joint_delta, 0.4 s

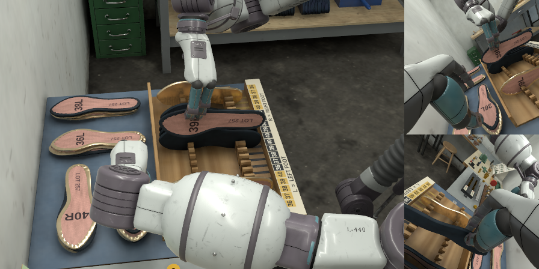R joints 70 26 -44 116 70 -85 -25, 597 52 184, 14 3 -99, -1 100 3, 3, tips 21 45 153, 30 67 155, 6 69 154. L joints 84 54 -60 81 127 -73 -74, 738 262 171, 0 -34 -94, -1 94 -34, 66, tips 22 -14 153, 30 -101 154, 5 -101 154. Torso joints 478. Base. Camera 712 1062 993, -10 -75 -66, -99 12 1

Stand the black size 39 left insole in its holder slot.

R467505488493468528498497t503517494i499488495m500495498 L500500500500500500500505t500502500i500497500m500497500 B500500500
